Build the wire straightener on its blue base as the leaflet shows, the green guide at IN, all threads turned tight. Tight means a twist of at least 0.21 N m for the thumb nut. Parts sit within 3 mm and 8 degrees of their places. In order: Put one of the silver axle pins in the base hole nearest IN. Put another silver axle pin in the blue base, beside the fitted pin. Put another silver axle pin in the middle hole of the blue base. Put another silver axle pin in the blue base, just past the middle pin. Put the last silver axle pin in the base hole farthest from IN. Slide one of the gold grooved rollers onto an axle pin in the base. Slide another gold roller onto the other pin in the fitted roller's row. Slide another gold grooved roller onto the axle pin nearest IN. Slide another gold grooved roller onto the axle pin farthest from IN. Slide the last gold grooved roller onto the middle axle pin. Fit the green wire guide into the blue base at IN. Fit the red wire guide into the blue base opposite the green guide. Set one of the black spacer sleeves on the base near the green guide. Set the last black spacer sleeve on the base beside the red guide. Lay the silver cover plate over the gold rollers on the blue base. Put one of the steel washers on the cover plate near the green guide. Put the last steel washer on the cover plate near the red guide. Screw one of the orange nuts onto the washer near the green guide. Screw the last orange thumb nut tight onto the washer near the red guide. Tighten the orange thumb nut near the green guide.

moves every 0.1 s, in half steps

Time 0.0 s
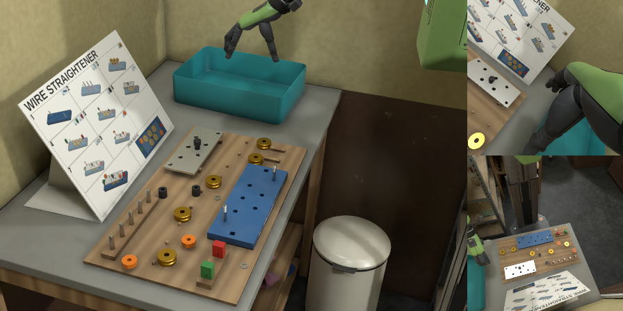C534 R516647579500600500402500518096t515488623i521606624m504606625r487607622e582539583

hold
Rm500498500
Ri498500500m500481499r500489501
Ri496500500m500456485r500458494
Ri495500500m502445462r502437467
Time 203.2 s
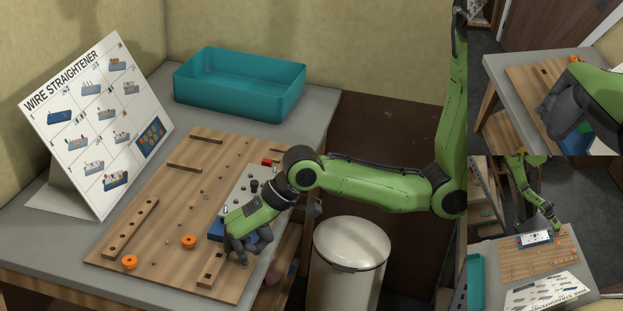C534 R511699453500600500402500478000t521544580i517546624m506543575r490540566e605664466

R509500504
R511502504500500500500
hold
hold
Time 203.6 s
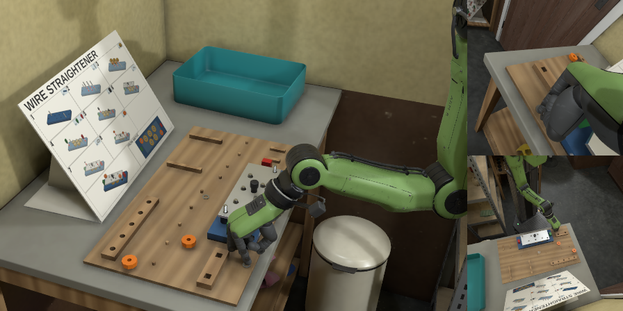C534 R513699454500600500402500479000t521544580i517548625m506543575r490540566e607664466

R502502501500500500500
Ri499500500
R502498501
R500480500
R500462500
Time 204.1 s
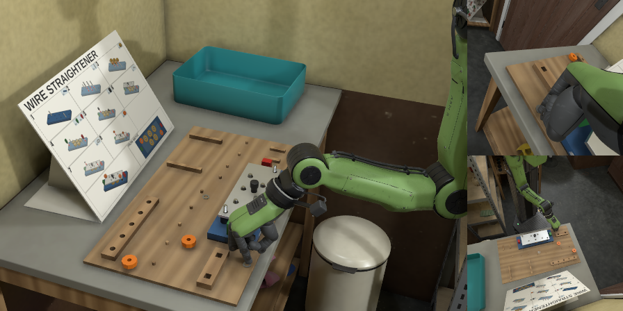C534 R513698454500600500402500479000t521544580i517549625m506543575r490540566e607664466

R498468499i500499500
hold
hold
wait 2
Ri500501500
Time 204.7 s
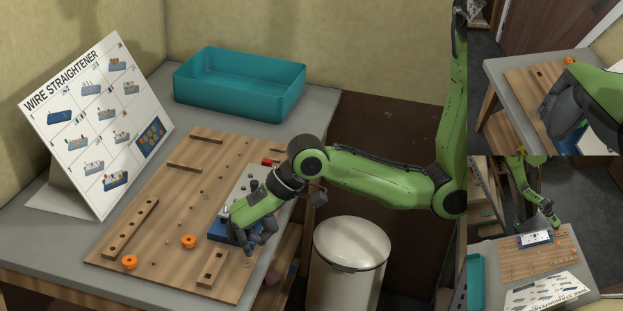C534 R513694454500600500402500479000t521544580i517548624m506543575r490540566e606664466

Rt500500508i499509503
Rt498492529i498528504
Rt496468542i498544502
Rt495449533i499546497
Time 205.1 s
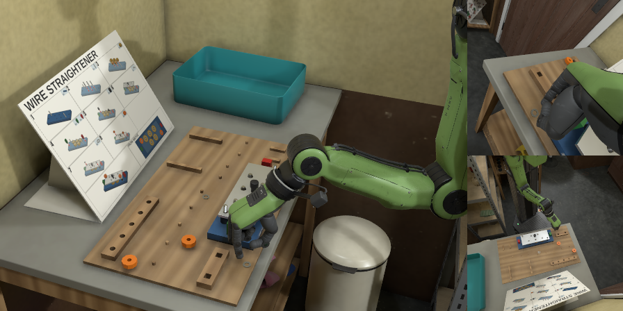C534 R513694454500600500402500479008t519536609i515574629m506543575r490540566e606664466

Rt496455515i500531495
Rt498473500
Rt499489498
hold
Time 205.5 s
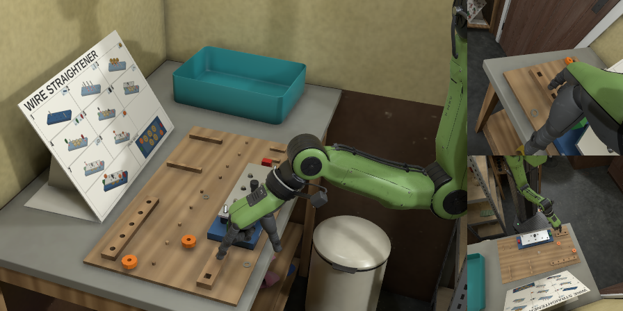C534 R513694454500600500402500479069t515490624i515605624m506543575r490540566e606664466

Rt500506501i500491502
R498506499t500515501i500483499
R496512499500498500500t500515498i500484496
R496510499t500511494i500488489
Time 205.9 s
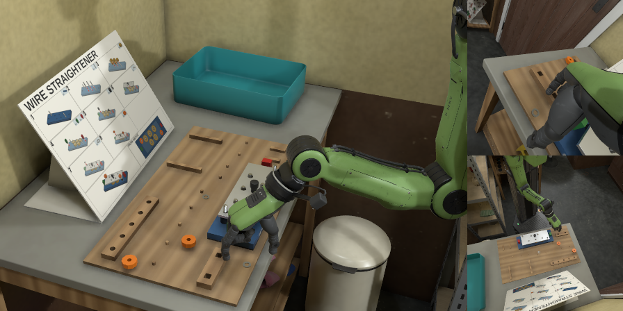C534 R512695454500600500402500478049t515502624i515588623m506543575r490540566e606664466

Rt500510488i501488485
R498500499500500500500t501511485i501489488
Rt501512488i501490493
Rt501512493i501491498
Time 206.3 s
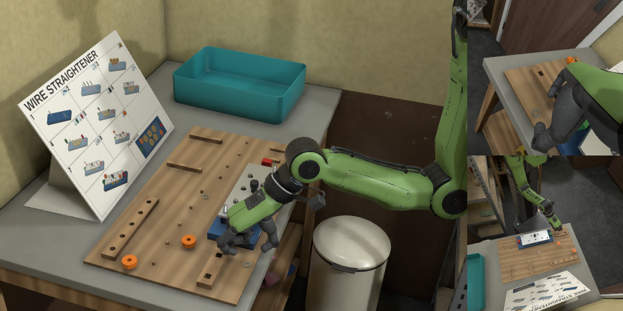C534 R512695454500600500402500478028t516516609i516574608m506543575r490540566e605664466

Rt501510498i501495500
Rt501509499i501495500
Rt500501500i500499500
Rt499497499i500496498m500500498r500500498
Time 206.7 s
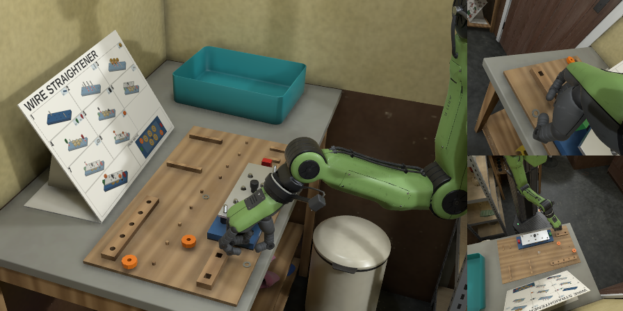C534 R512695454500600500402500478014t517527606i517568608m506543575r490540566e605664466

Rt500499500i500498500m500501500r500500499
Rt500503500
Rt501504500i500499501m500500501r500500501
R500502500t500501500i500498500
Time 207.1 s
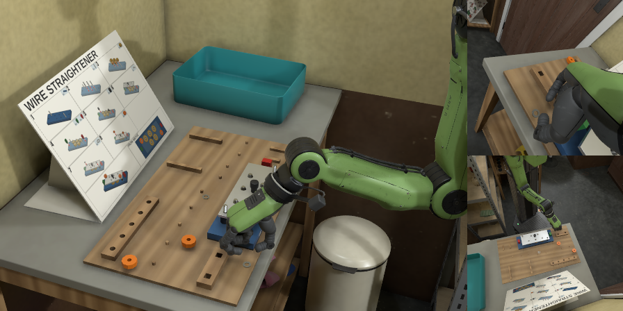C534 R512695454500600500402500478013t517527606i517566608m506544574r490540565e606664466

R499514497t500501500i500499500
R497528497t500502499i500498499m500500499
R498534499t501502500i500501500m499500500
R500530500500502500500m499500500
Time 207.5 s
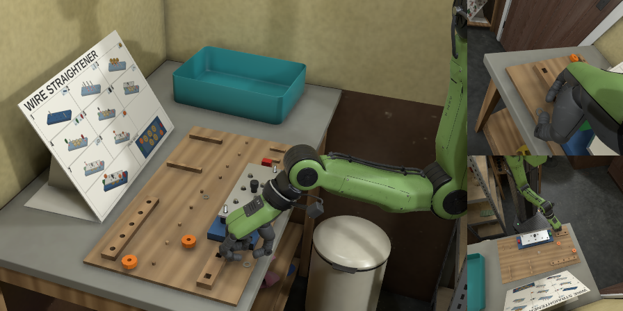C534 R512700453500600500402500478010t517529606i518564607m506543574r490540566e606664466

R500522500t500500501m500500501
R500514500
hold
hold
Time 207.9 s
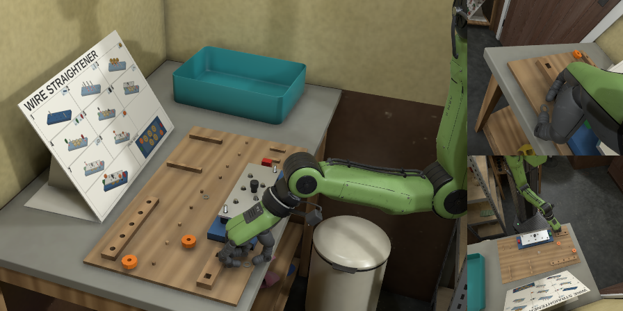C534 R512703453500600500402500479010t517529607i518566608m506543575r490540566e607664466

R500502500
hold
R500500500
Ri500499500
R500500500
R500502500
hold
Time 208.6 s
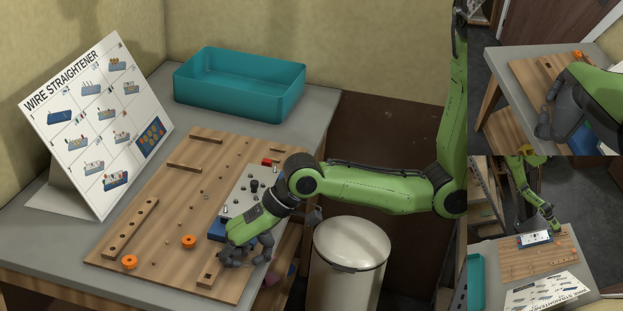C534 R512704454500600500402500479010t517529607i518565607m506543575r490540566e607664466

hold
Rt500503500i500497501
Rt500505500i500495501
hold
Ri500495500
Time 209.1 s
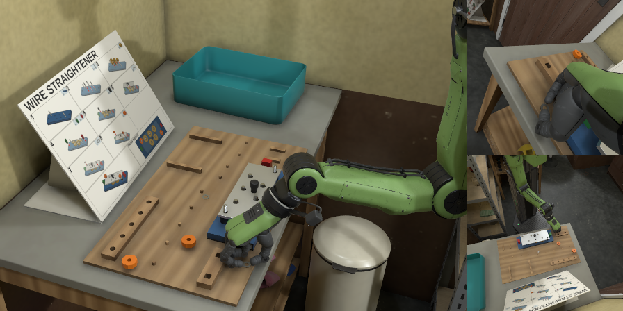C534 R511703454500600500402500479004t517533607i518561608m506543575r490540566e607664466

Rt500502500i500495500
Ri500495500
Rt500499499i500499499m500500499
Rt501502498i501497498m500500497r500500498
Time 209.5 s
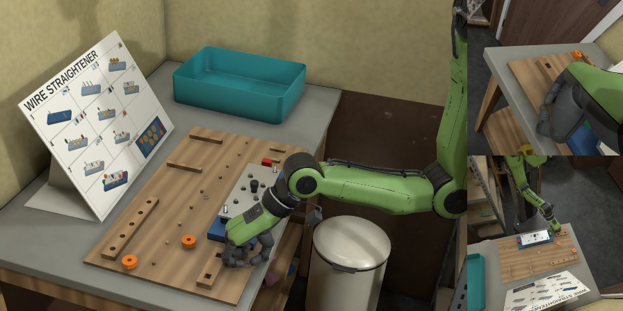C534 R512704454500600500402500479003t517533607i518558608m506543574r490540566e607664466

Rt501503497r500500497
Rt501504498i501496499m500500497
Rm500500497r500500497
Rm500500497r500500497
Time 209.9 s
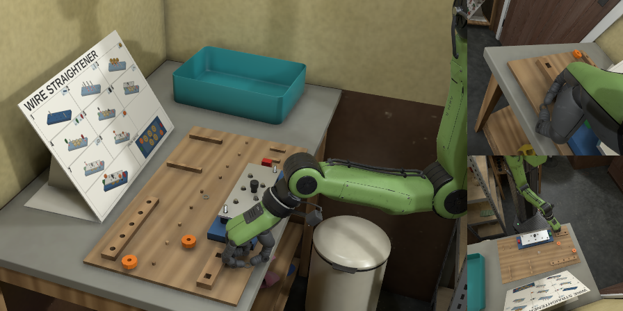C534 R512703454500600500402500479003t518533606i519558608m506544570r490540562e607664466

Rm500500497
R500500500m500500497r500501497
R499492502
R497482507500502500500i500496498m500500497r500501498
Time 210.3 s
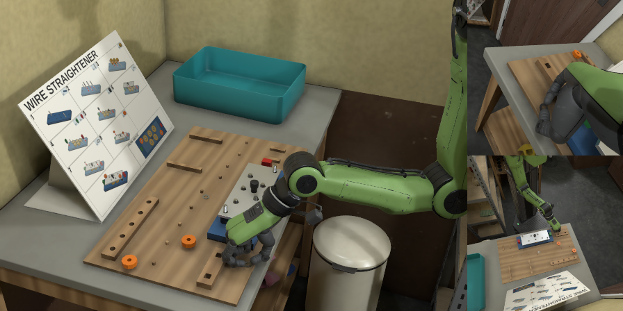C534 R512703454500600500402500479003t518533606i519558609m506544567r490541559e607664466

R494474515500504500500
R491468524500508500500m500501498r500501499
R487462534500512500500t500502499i501497498m500501500
R482456545500516500500m500500502r500500501
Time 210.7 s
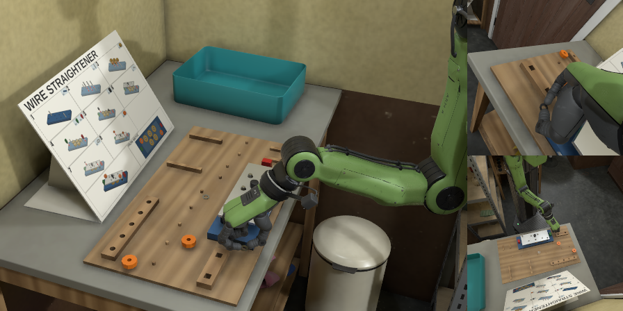C534 R510696459500600500401500486003t518533606i518558608m506544565r490542558e604665470

R479456560500524500500
R473456573500530500500m500500502r500499502
R472466577500532500500
R472478577500530500500
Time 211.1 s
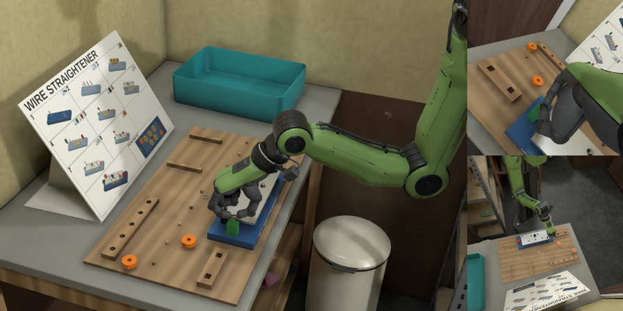C534 R504688474500600499400500506003t518533607i519558608m506544567r490541560e598664481

R477490569500526500500
R481492555502522501500
R489496534500514500500
hold
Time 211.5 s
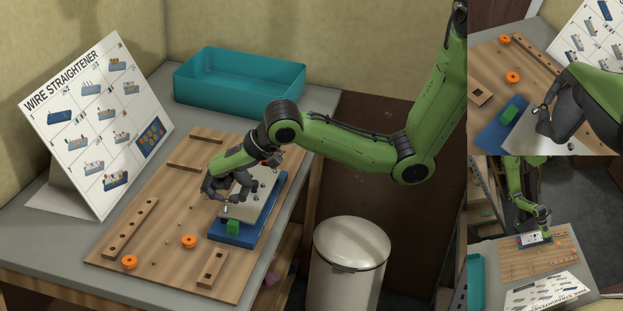C534 R501687483500600499402500520003t518533607i519558608m506544567r490541560e594662490

hold
hold
R500500500502498501500
R500502496
R498504493500496500500
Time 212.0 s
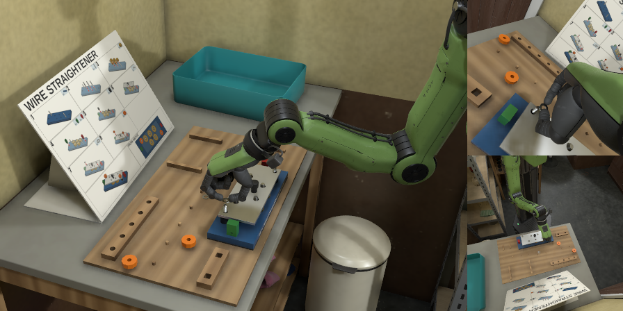C534 R501687483500600500402500519003t518533607i519558608m506544567r490541560e594662490

R497504490
R498502493500498500500
R499504497
R500504500
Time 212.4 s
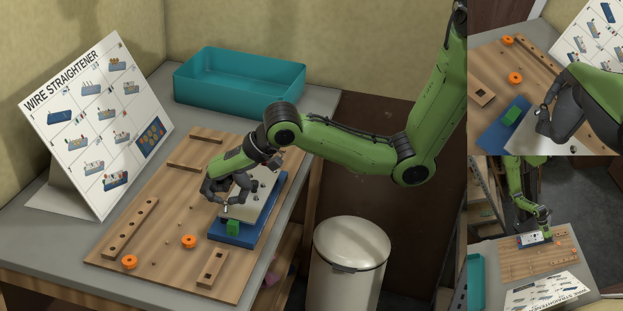C534 R501687482500600500401500517003t518533607i519558608m506544567r490541560e594662489

R500506500
hold
R500504500
R500504500
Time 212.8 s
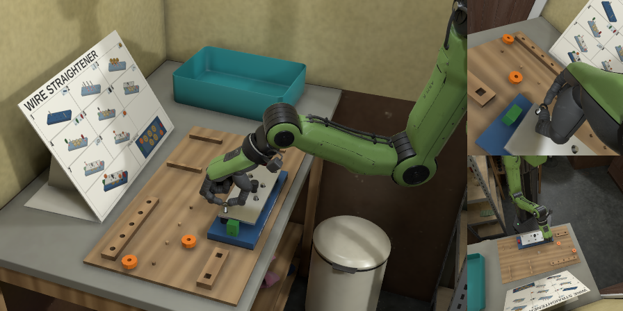C534 R500688482500600500401500517003t518533607i519558608m506544567r490541560e594663489

hold
hold
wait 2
R501502498
R500504500500498500500
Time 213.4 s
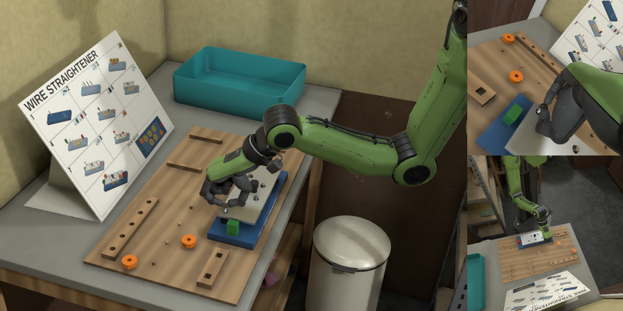C534 R501689482500600500401500517003t518533607i519558608m506544567r490541560e594663489

R500508500
R500508500
R500510500
R500510500
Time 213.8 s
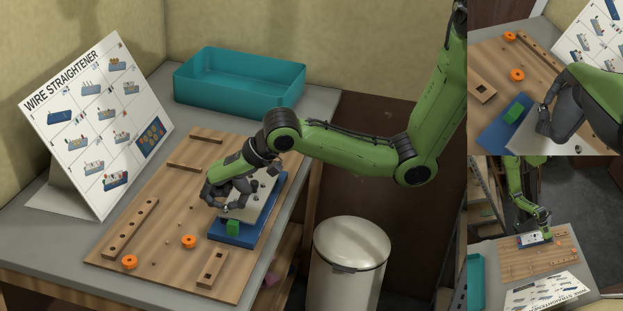C534 R500691482500600500401500516003t518533607i519558608m506544567r490541560e594663489

R500510500
R500508500
hold
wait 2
R501498498t500501499i500498499
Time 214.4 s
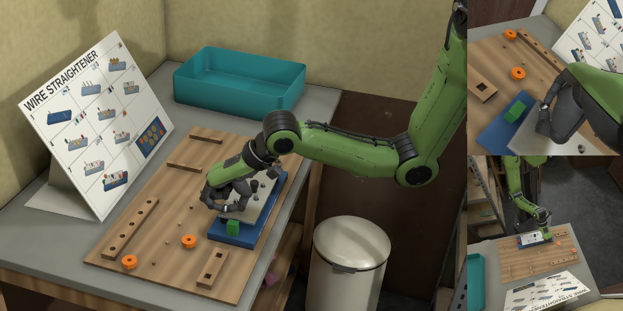C534 R500692482500600500401500516003t518533607i519558608m506544567r490541560e595663489

R501496498t500501500i500499500
R500494500t500498500i500501500
R500490500t500497500i500503500
R499472502500502500500t500495501i500506500
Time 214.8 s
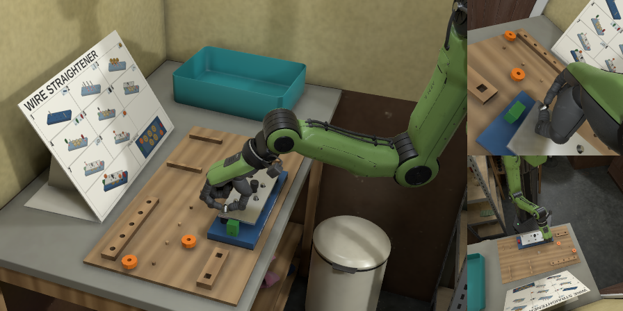C534 R501691482500600500401500516005t518532607i519559608m506544567r490541560e595663489

R497458507500506500500t500495500i499508500m500499503r500499503
R484470535500516500500m500499505r500499504
R473498563500524500500m500500505r500499505
R466524581500528500500m500500504r500500503
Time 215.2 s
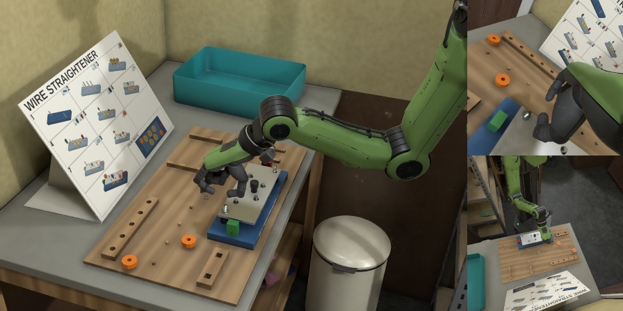C534 R498686488500600500404500526013t518527607i518567608m506543572r490540564e591661494

R465538583500528500500r500500502
R469546574500524500500
R474548561500516500500
R482546545502510501500i500499500
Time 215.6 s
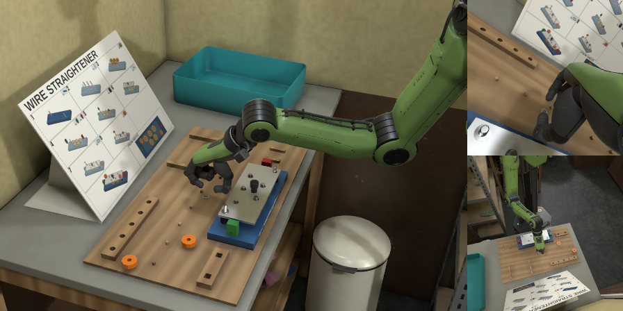C534 R491695503500600500409500542013t518527607i518567608m506543574r490540566e586658501

R490540531
R495524517
hold
hold
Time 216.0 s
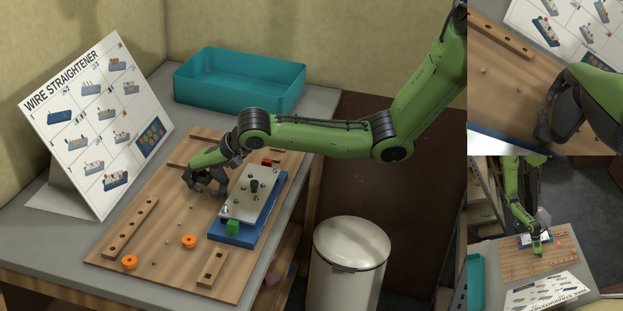C534 R490701507500600500410500544013t518527607i518566608m506543574r490540566e586657502

hold
R502506501
R502512501
R503514499
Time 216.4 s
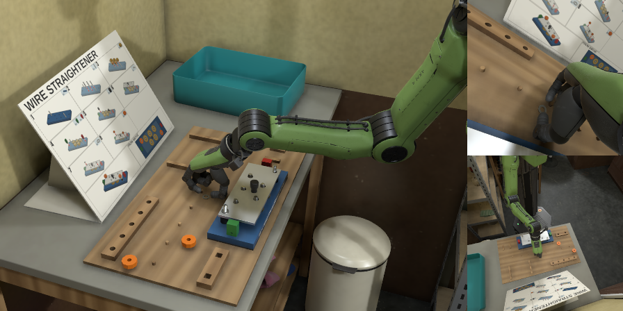C534 R490702507500600500410500544013t518527607i518566608m506543574r490540566e586658502

R501512498
R500508500500500500500
R500504500
Rt499500500
hold
Rt500504500i500496500
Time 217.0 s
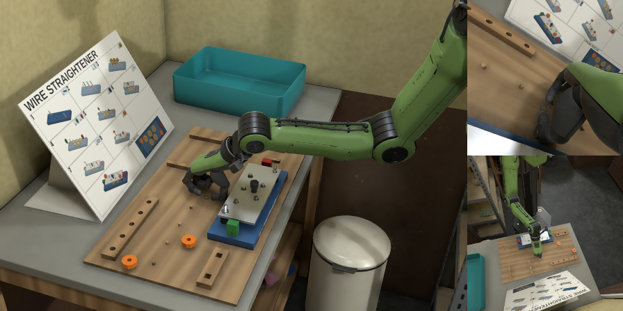C534 R490703507500600500410500543013t517527607i518566608m506543574r490540566e586658502

Rt500505500i500495500
Ri500495500
Rt500503500i501495500
Ri501495500
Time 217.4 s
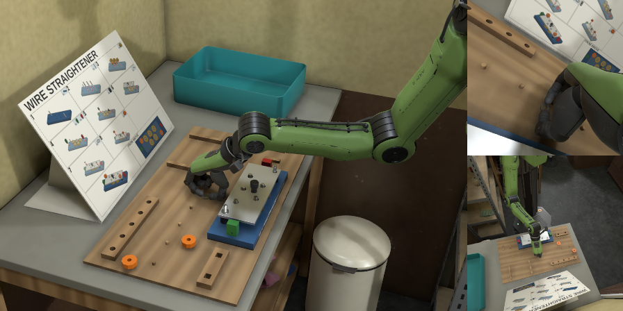C534 R490703507500600500410500543004t517532607i518560608m506543574r490540566e586658502

Rt500502500i501495500
Rt500500499i500499500
Rt500501498i500498498r500500499
R500502500t500503498i500497498m500500497r500500497
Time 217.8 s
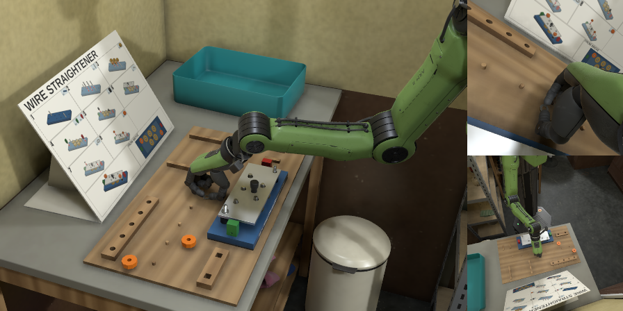C534 R490703507500600500410500543004t517532606i518558608m506543574r490540565e586658502

hold
R500502500t501504498i501495498m500500497r500500497
Rm500500497r500500497
Rm500500497
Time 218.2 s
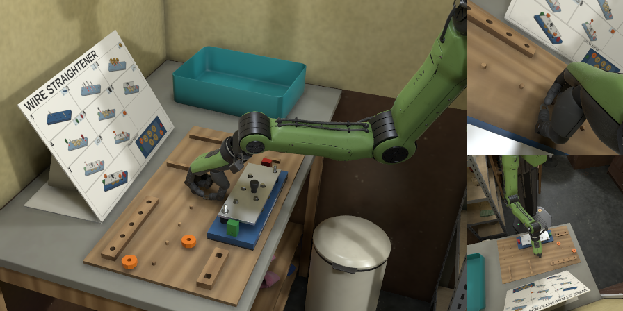C534 R490703507500600500410500543003t518533607i518558608m507543569r490540561e586658502

Rm500500497r500501497
hold
Rt499503498m500500497r500501498
hold
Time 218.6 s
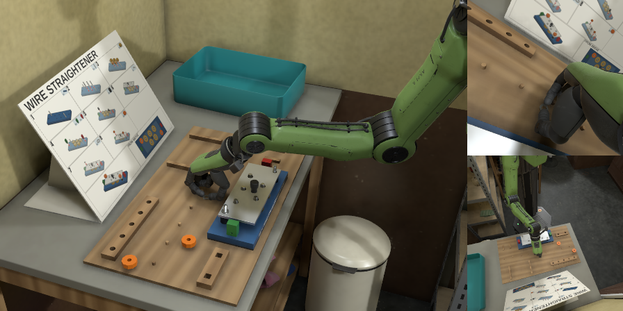C534 R490703507500600500410500543003t518533607i518558608m507543566r490541558e586658502

Rm500501498r500501499
hold
R500498500
R502492501
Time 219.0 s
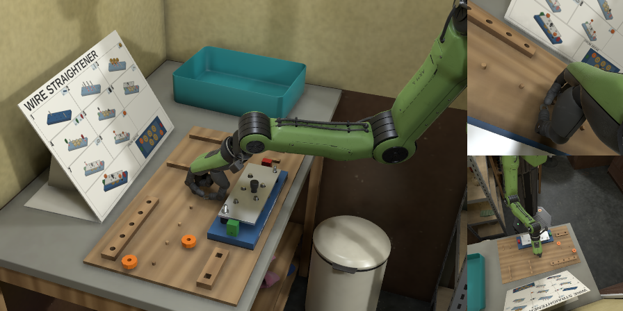C534 R490703507500600500410500543004t518533607i518558608m507544565r490542558e586658502

R504482501500502500500
R512474503500506500500
R521466506500508500500
R532460511500510500500
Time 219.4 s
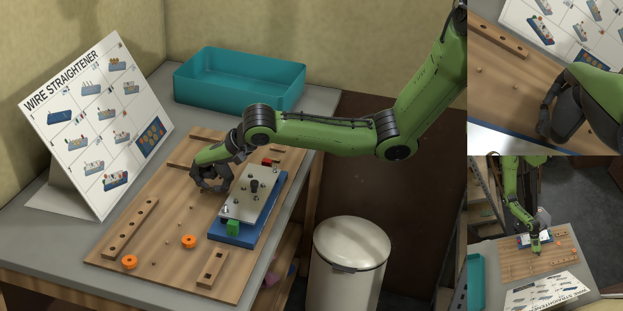C534 R493697508500600500412500547004t518533607i518558608m507544565r490542558e588658504

R542456512500514500500
R564462518500518500500
R580472525501522498500
R594480528501526498500
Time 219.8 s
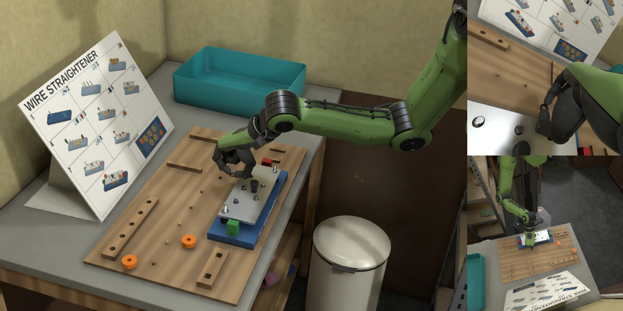C534 R507690513500600500419500559004t518533607i518558608m507544565r490542558e598656511

R596482529500528500500
R590486527500528500500
R579488524501526498500
R566492519501524498500
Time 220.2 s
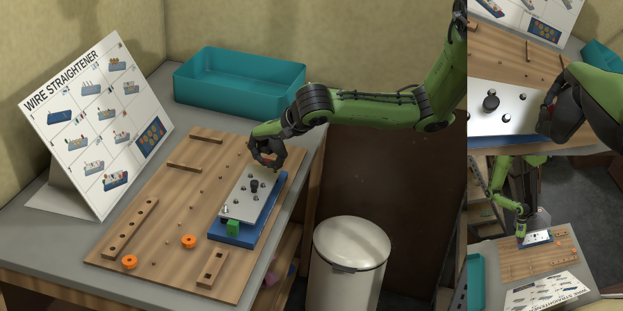C534 R525687518500600500432500573004t518533607i518558608m507544565r490542558e611651522

R550494515501520498500
R529496509501512498500
hold
hold
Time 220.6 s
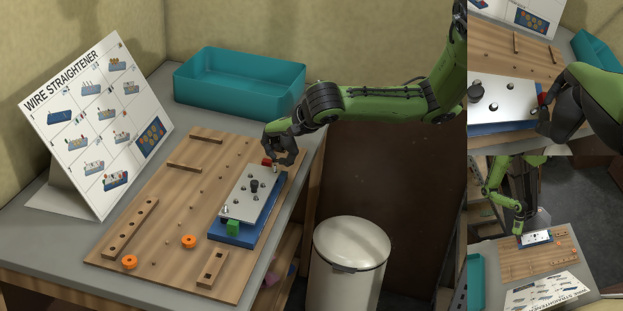C534 R530686520500600500437500578004t518533607i518558608m507544565r490542558e615648526

R498500499500500500500
hold
hold
R499502497500498500500
R496504494500496500500
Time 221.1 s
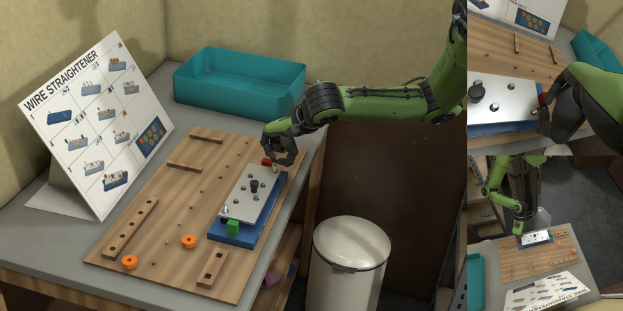C534 R530687519500600500437500577004t518533607i518558608m507544565r490542558e615648526

R494504493500494500500
R493504495500494500500
R495504496500494500500
R499504497
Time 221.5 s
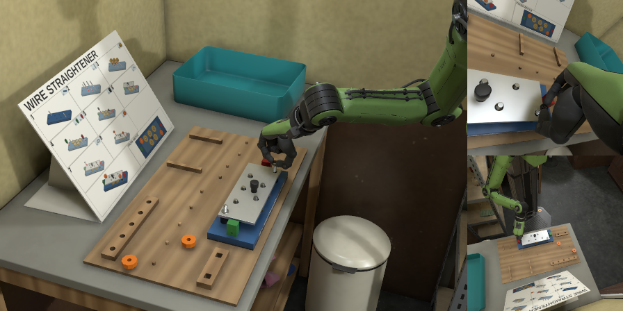C534 R529687518500600500434500575004t518533607i518558608m507544565r490542558e615649525

R500506500500498500500
R500506500500498500500
R500504500
R500504500500498500500
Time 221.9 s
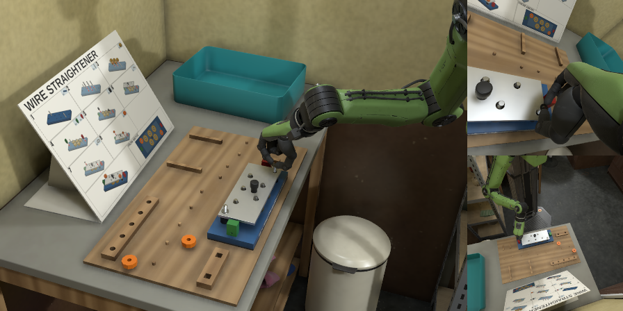C534 R529688518500600500433500574004t518533607i518558608m507544565r490542558e616649525

R500504500
R500504500500498500500
R500506500500496500500
R500508500
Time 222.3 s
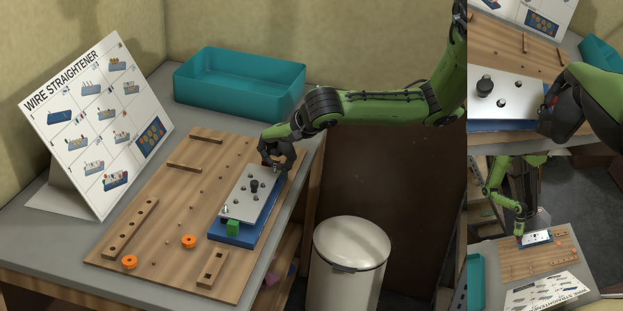C534 R529690519500600500431500573004t518533607i518558608m507544565r490542558e616649525

R500510500500496500500
R500510500500496500500
R500510500500496500500
R500510500500496500500
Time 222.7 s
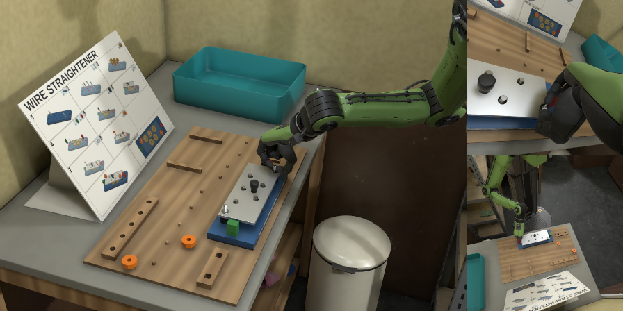C534 R529692519500600500429500571004t518533607i518558608m507544565r490542558e617649525

hold
hold
hold
Rt499501499i500497498
R500498500t501500500i500499500
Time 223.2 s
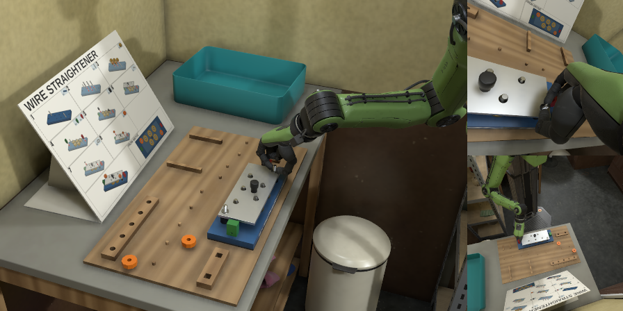C534 R529692519500600500429500570004t518533607i518558608m507544565r490542558e618649525

R500496500t500498500i500502500
R501492498500502500500t500497500i500503500
R501480498500508500500t499495500i499507500m500500501r500500501
R500470500500512500500i499507499m500499505r500499504
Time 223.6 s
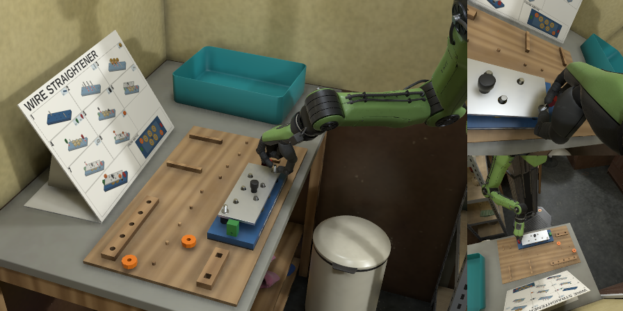C534 R529690518500600500430500572008t518530607i518562608m507544565r490542558e617649525

R499462502500518500500m500499507r500499505
R498460499500518500500m500500506r500499505
R500472500500512500500m500500504r500499504
Rm500500503r500499503
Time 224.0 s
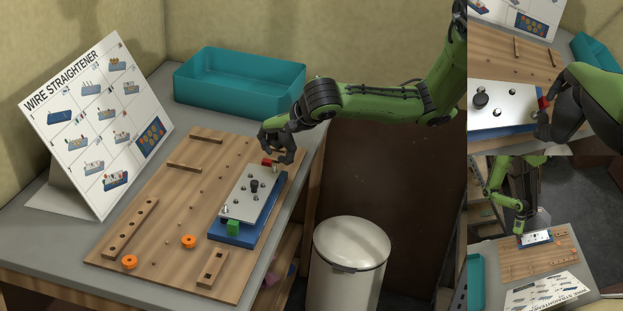C534 R529683518500600500439500579013t517527607i517567607m507544572r490541564e613649525

hold
Rr500500501
Ri500500501
Rt501498504i499504506
Rt501488513i498515515
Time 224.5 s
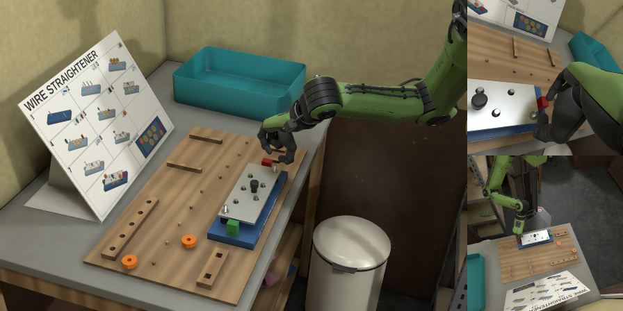C534 R529683519500600500439500579016t518526609i517570612m507543574r490540566e613649525

Rt501476517i498529516
Rt500468512i499532508
Rt497474504
hold
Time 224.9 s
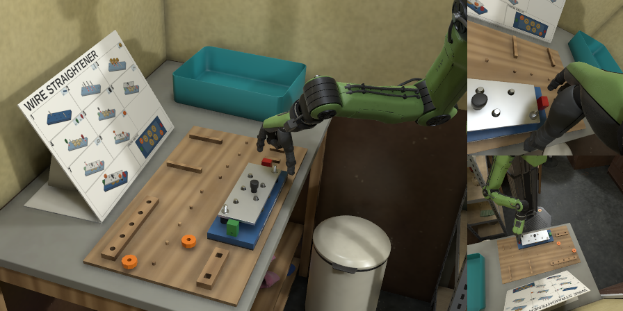C534 R529683519500600500439500579067t517492624i515604624m507543574r490540566e613649525

Rt498493498
Rt499497499i500501500
R497498497t499507501i500491502
R483490483500490500500t500516501i500482502
